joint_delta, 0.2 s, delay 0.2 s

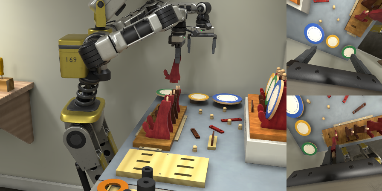R joints 116 -10 -99 73 -61 86 92, 378 128 274, -1 0 -100, -21 -98 0, 11. L joints 121 44 -114 81 -68 92 122, 500 280 291, 0 0 -100, -100 0 0, 110. Torso joints 438. Base. Camera 296 -1525 640, -5 95 -31, 100 5 0

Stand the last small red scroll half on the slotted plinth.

R398414428415442424486489 B500500500
